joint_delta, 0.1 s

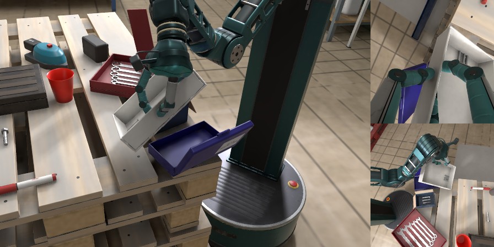R joints 18 42 96 38 -101 133, 613 -94 208, 21 -3 -98, -68 -72 -13, 15, tips 0 -4 147, 19 11 153, -18 10 153. Torso joints 572. Camera 1148 228 643, -72 -35 -59, -48 87 7

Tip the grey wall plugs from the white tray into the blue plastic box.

R530452596591515561499t500522482i493496497m503499499
